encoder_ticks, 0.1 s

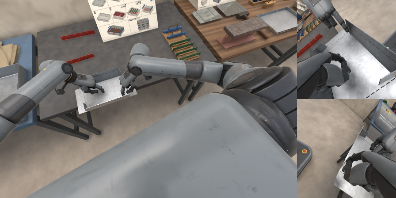R joints 19 48 -44 116 58 -70 -28, 439 -131 848, -4 -23 -97, 17 96 -23, 0, tips 35 77 94, 29 110 121, 6 40 65, -13 38 60. L joints 51 37 -66 80 86 -62 -56, 551 79 822, 2 19 -98, 15 97 19, 0, tips 35 -77 94, 30 -110 120, 6 -41 64, -13 -37 59. Torso joints 726. Base. Camera 97 -30 1459, 37 -21 -91, -50 -87 0
2265,2597,1544,3371,2708,1249,1732,0,35,77,94,29,110,121,6,40,65,-13,38,60,2631,2469,1299,2954,3032,1342,1408,0,35,-77,94,30,-110,120,6,-41,64,-13,-37,59,726,0,0,2048

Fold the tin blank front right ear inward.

2271,2594,1544,3361,2715,1247,1726,0,35,77,94,30,110,121,6,40,65,-13,37,60,2638,2448,1263,2931,2984,1345,1441,0,35,-77,94,29,-99,123,6,-41,64,-13,-38,59,725,0,0,2048
